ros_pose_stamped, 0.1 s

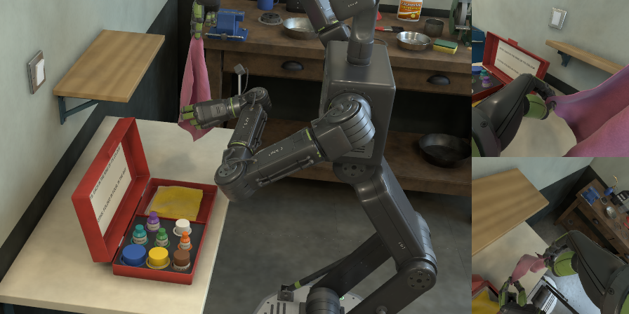R 476 -161 1244, 6 29 -96, 26 -93 -27, 0, tips 17 42 123, 25 53 125, 7 52 124, -10 43 56, -22 42 51. L 487 -50 1042, 71 -48 -52, -63 -76 -17, 0, tips 16 -44 122, 24 -55 125, 6 -54 124, -10 -43 56, -22 -42 51. Base. Camera 210 1626 1965, 6 -84 -53, -99 -10 5
right_pose: {position: {x: 0.4765, y: -0.1612, z: 1.2440}, orientation: {x: -0.981, y: -0.126, z: -0.047, w: 0.141}}
right_gripper: {position: 0.0000}
right_thumb: {thumb_x: 0.0165, thumb_y: 0.0424, thumb_z: 0.1227}
right_index: {index_x: 0.0248, index_y: 0.0529, index_z: 0.1254}
right_middle: {middle_x: 0.0071, middle_y: 0.0521, middle_z: 0.1238}
right_ring: {ring_x: -0.0099, ring_y: 0.0433, ring_z: 0.0562}
right_little: {little_x: -0.0219, little_y: 0.0419, little_z: 0.0513}
left_pose: {position: {x: 0.4874, y: -0.0496, z: 1.0417}, orientation: {x: 0.805, y: -0.336, z: 0.479, w: 0.097}}
left_gripper: {position: 0.0000}
left_thumb: {thumb_x: 0.0163, thumb_y: -0.0442, thumb_z: 0.1220}
left_index: {index_x: 0.0242, index_y: -0.0549, index_z: 0.1248}
left_middle: {middle_x: 0.0059, middle_y: -0.0540, middle_z: 0.1237}
left_ring: {ring_x: -0.0100, ring_y: -0.0433, ring_z: 0.0559}
left_little: {little_x: -0.0218, little_y: -0.0416, little_z: 0.0511}
base: {forward: 0.0000, left: 0.0000, turn_left: 0.000}

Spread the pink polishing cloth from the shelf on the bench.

right_pose: {position: {x: 0.4685, y: -0.1762, z: 1.2400}, orientation: {x: -0.973, y: -0.168, z: -0.063, w: 0.144}}
right_thumb: {thumb_x: 0.0175, thumb_y: 0.0586, thumb_z: 0.1158}
right_index: {index_x: 0.0216, index_y: 0.0426, index_z: 0.1211}
right_middle: {middle_x: 0.0057, middle_y: 0.0454, middle_z: 0.1203}
right_ring: {ring_x: -0.0102, ring_y: 0.0427, ring_z: 0.0564}
right_little: {little_x: -0.0208, little_y: 0.0414, little_z: 0.0520}
left_pose: {position: {x: 0.4788, y: -0.0493, z: 1.0466}, orientation: {x: 0.808, y: -0.374, z: 0.447, w: 0.085}}
left_thumb: {thumb_x: 0.0169, thumb_y: -0.0574, thumb_z: 0.1164}
left_index: {index_x: 0.0221, index_y: -0.0463, index_z: 0.1218}
left_middle: {middle_x: 0.0055, middle_y: -0.0473, middle_z: 0.1205}
left_ring: {ring_x: -0.0101, ring_y: -0.0435, ring_z: 0.0556}
left_little: {little_x: -0.0214, little_y: -0.0416, little_z: 0.0512}
base: {forward: 0.0000, left: -0.0001, turn_left: 0.000}
